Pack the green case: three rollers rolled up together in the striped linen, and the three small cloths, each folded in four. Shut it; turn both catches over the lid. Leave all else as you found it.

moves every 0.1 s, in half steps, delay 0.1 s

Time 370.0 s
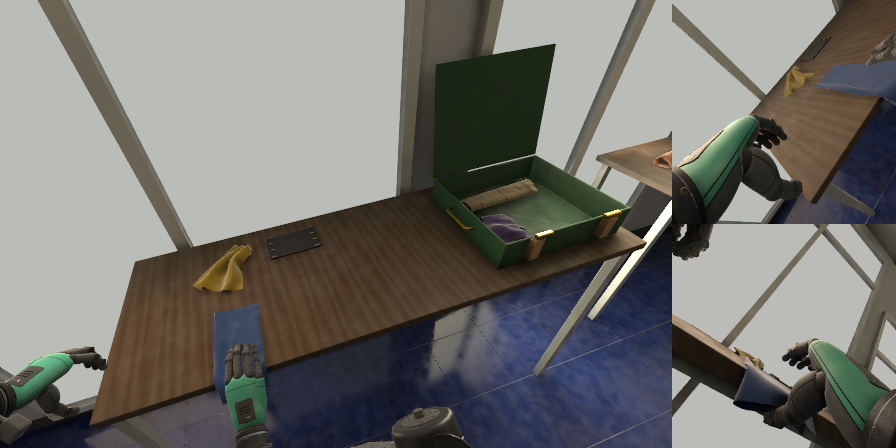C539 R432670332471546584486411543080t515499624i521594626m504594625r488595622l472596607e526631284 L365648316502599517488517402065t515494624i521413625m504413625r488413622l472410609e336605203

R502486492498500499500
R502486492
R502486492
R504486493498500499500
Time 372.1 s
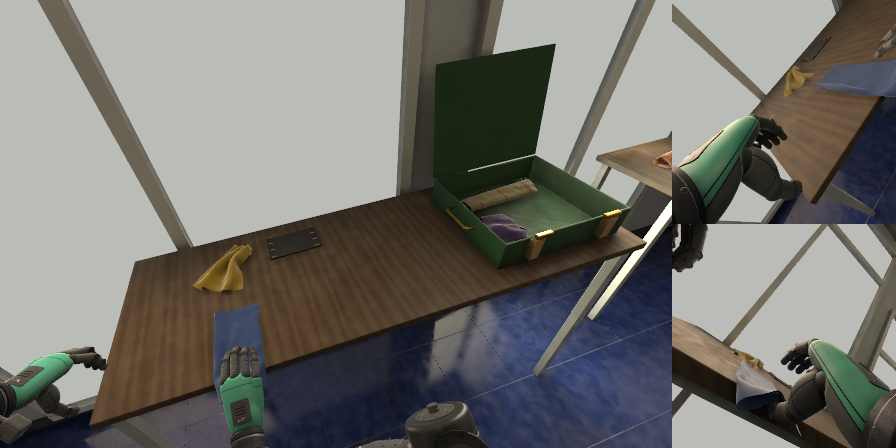C539 R433665328473552581484414549057t515512624i521585626m504583625r488584622l472583609e530629285 L365648316502599517488517402065t515494624i521413625m504413625r488413622l472410609e336605203

R502506497498500499500t500504500i500495500m500495500r500495500l500496500
R502504497498500499500t500504500i500495500m500495500r500495500l500495500
R501504498t500504500i500495500m500495500r500495500
R501504498498500499500t500504500i500495500m500495500r500495500l500496500
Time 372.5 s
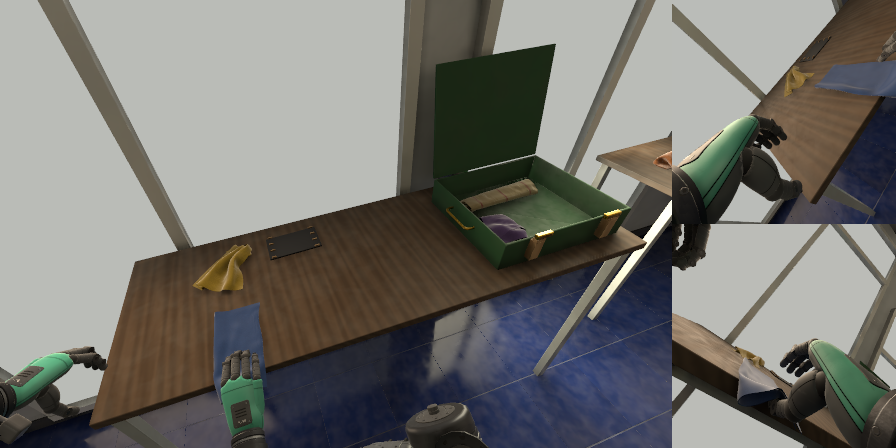C539 R433666328473553580483415550047t515516624i521580626m504577625r488578622l472578609e530629284 L365648316502599517488517402065t515494624i521413625m504413625r488413622l472410609e336605203

R502506497496500500500t500503500i500495500m500495500r500495500l500495500
R500506496t500503500i500495500m500495500r500495500l500495500
Rt500503500i500494500m500495500r500495500l501495500
R501504498498500499500t500504500i500494500m500495500r500495500l501495500
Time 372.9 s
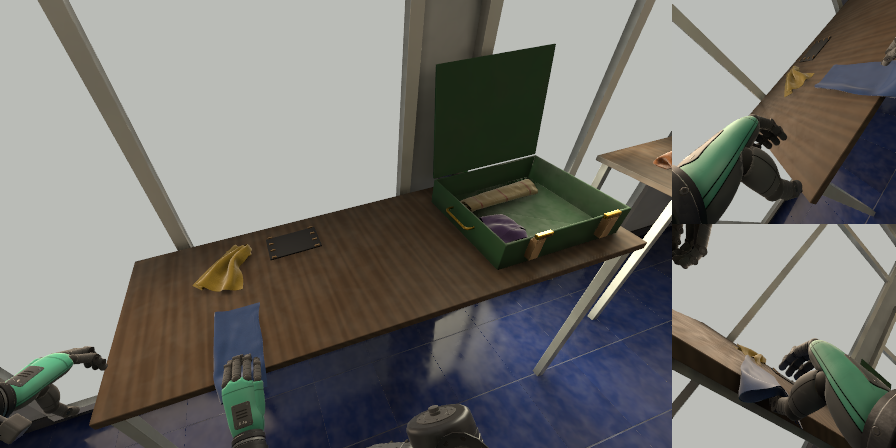C539 R434667327473555579483416552035t515521624i521572626m504570625r488571622l472571609e530630284 L365648316502599517488517402065t515494624i521413625m504413625r488413622l472410609e336605203

R502504497t500504500i500494500m500495500r500495500l500495500
R502506497498500499500t500504500i500494500m500495500r500495500l500495500
R499504497498500499500t500504500i500494500m500495500r500495500l500495500
R501504498t500504500i500494500m500495500r500495500l500495500
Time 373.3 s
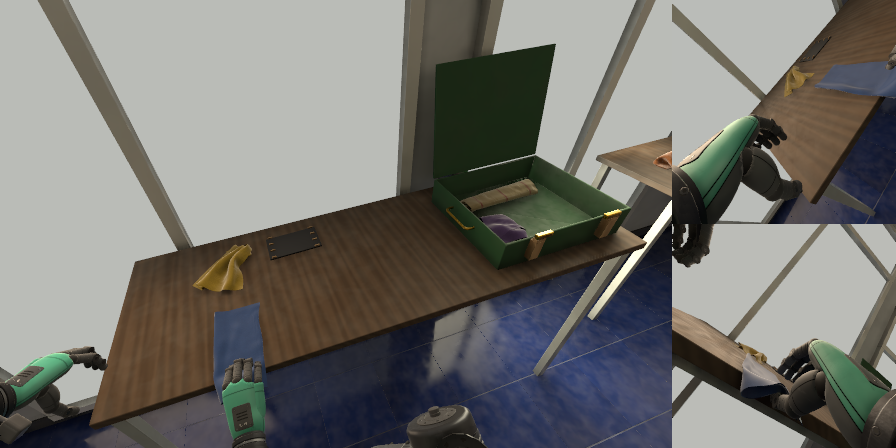C539 R434668327473556579483417553025t515525624i521566626m504564625r488565622l472566609e530630284 L365648316502599517488517402065t515494624i521413625m504413625r488413622l472410609e336605203

R501504498498500499500t500504500i500494500m500495500r500495500l500495500
R502506497t500504500i500494500m500495500r500495500l500495500
R499506497498500499500t500505500i500494500m500495500r500495500l500494500
R499504497496500500500t500505500i500494500m500495500r500495500l500494500
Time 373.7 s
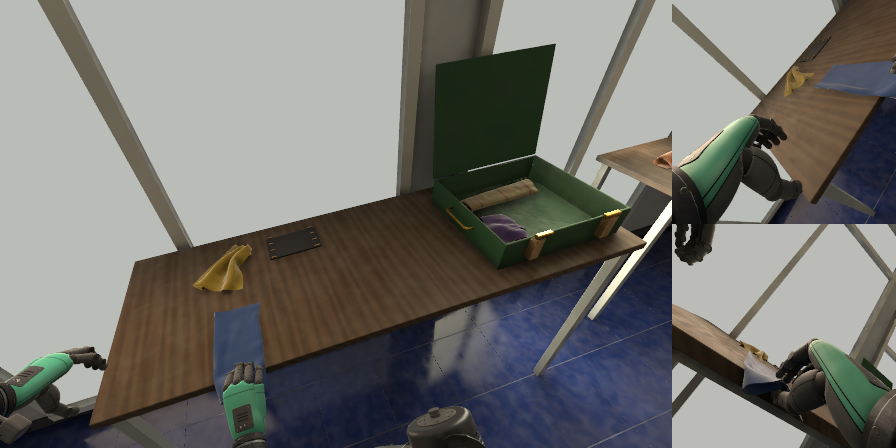C539 R434669326474557578482417554014t515529624i521558626m504558625r488559622l472559609e530630283 L365648316502599517488517402065t515494624i521413625m504413625r488413622l472410609e336605203

R501504498t500505500i500493500m500495500r500495500l500494500
R502504497t500505500i500493499m500495500r500495500l500494500
R502504497498500499500t500505500i500493498m500494500r500495500l501495500
R501504498t500505500m500494500r500494500
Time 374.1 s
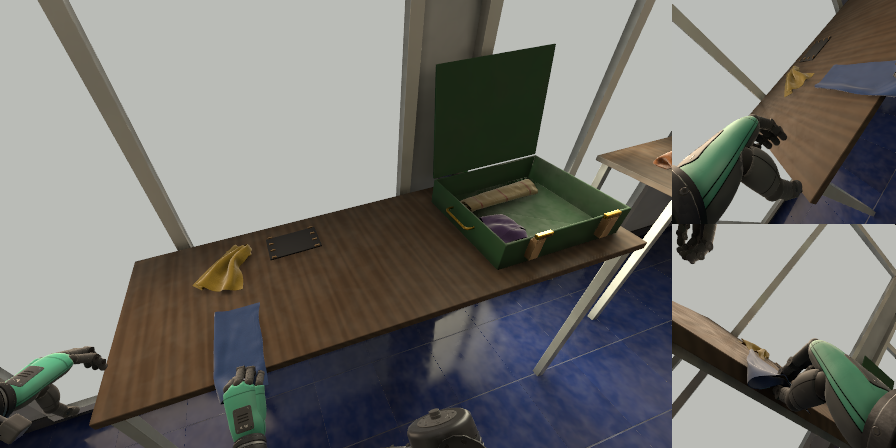C539 R434670325474558577482419555000t515536625i521550625m504551626r488552622l472551610e530630283 L365648316502599517488517402065t515494624i521413625m504413625r488413622l472410609e336605203

R501502498t500506500
R501502498t500507499
Rt500509497i499496499m500496498
Rt502520493i499490496m501493496
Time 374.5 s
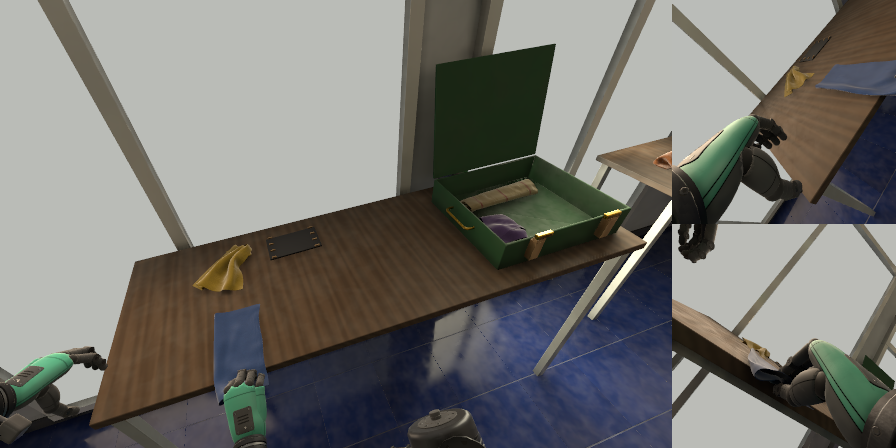C539 R434671325474559577482419556000t515537625i521550626m504549627r488547622l473549610e531630283 L365648316502599517488517402065t515494624i521413625m504413625r488413622l472410609e336605203

R500500500t503529487i498484493m501491495
Rt504531486i498483493m501491495
hold
hold
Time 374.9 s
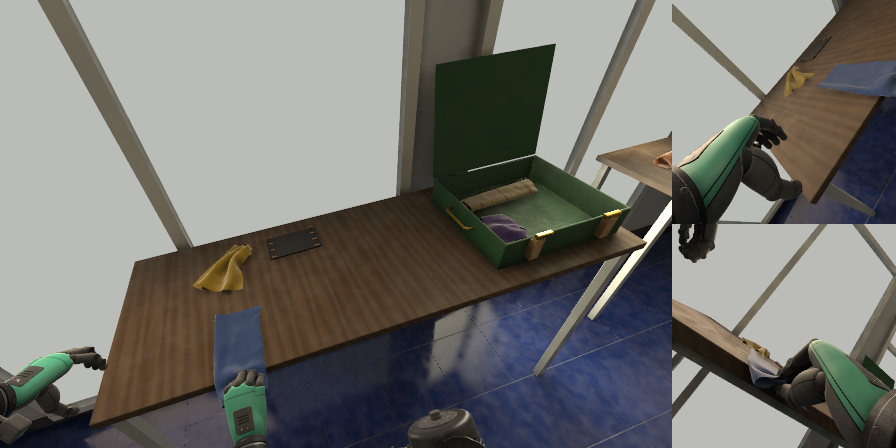C539 R434671325474559577482419556000t514539625i521549625m504548626r488547622l473549610e531630283 L365648316502599517488517402065t515494624i521413625m504413625r488413622l472410609e336605203

Rt504530486
R499494502498500499500 L500498500
R497484505494500499500e503490511 L502494501502502501500
R497472510490500497500e507484516 L503490499503506499500
R496460516487500495500e511480518 L503486499503510499500
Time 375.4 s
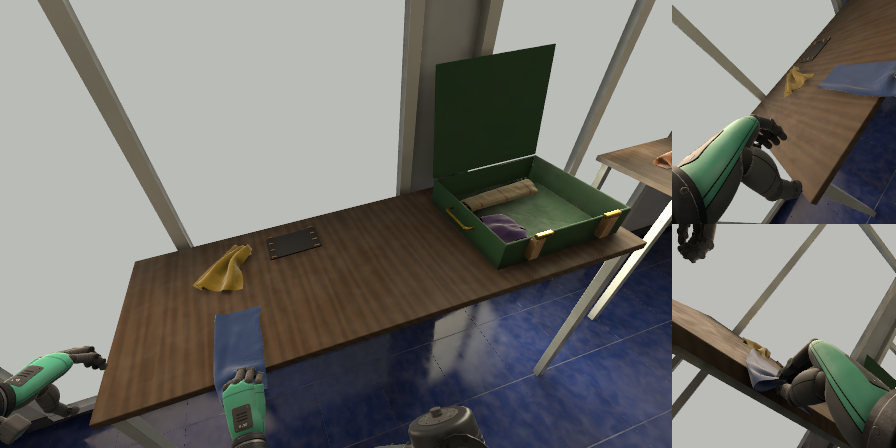C539 R434668326475562575481421559000t514539625i521549625m504548626r488547622l473549610e531629284 L365647316502598518487518403065t515494624i521413625m504413625r488413622l472410609e336605203

R495454520485500494500e511480518 L503486499503510499500
R493450524482500495500 L504484500503510499500
R493452524482500495500 L504484500501510498500
R492452526482500495500 L504484500501512498500
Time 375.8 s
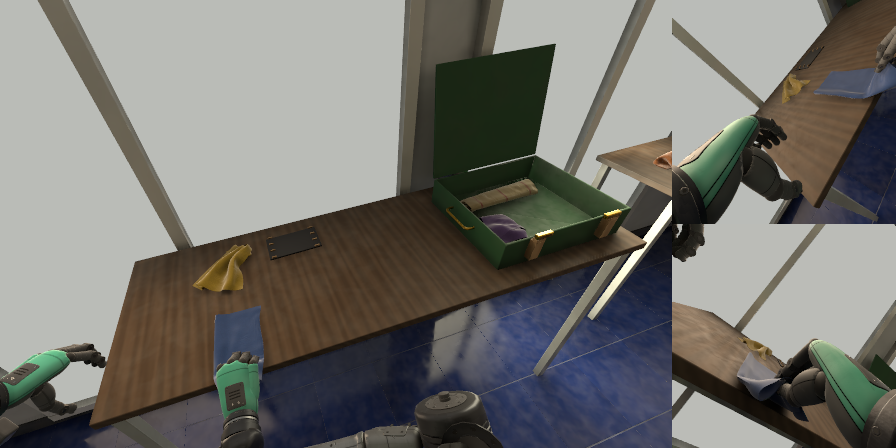C539 R433660330477570568478428566000t514539625i521549625m504548626r488547622l473549610e533626287 L366644316504598519481519404065t515494624i521413625m504413625r488413622l472410609e335603203

R490454526482500495500 L504484500503512499500
R489454528482500495500 L504484500503512499500
R490454529482500495500 L504484500503510499500
R489454531482500495500e490474529 L503484499501510498500
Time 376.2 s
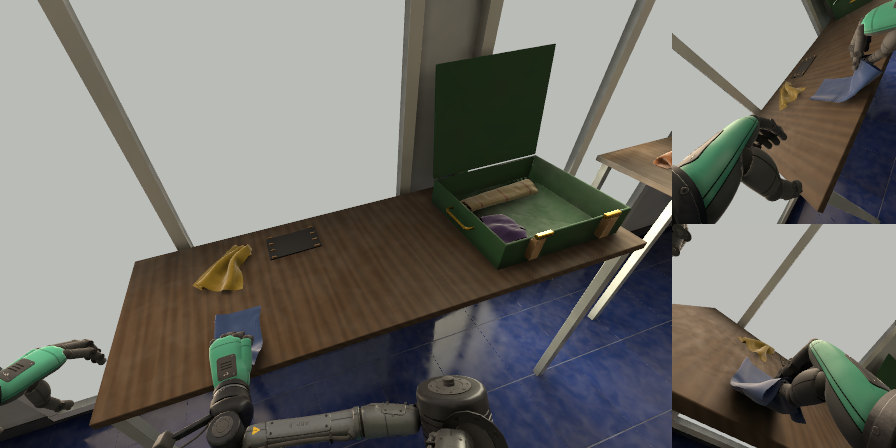C539 R431651336481579558475439575000t514539624i521550625m504548626r488547622l473549610e533621292 L367641316506598520472521406065t515494624i521413625m504413625r488413622l472410609e334601203

R490456529482500495500 L504484500503510499500
R490456529482500495500i498483492 L504484500503512499500
R490456529482500495500 L504486500503512499500
R492454530484500496500 L503484499501512498500
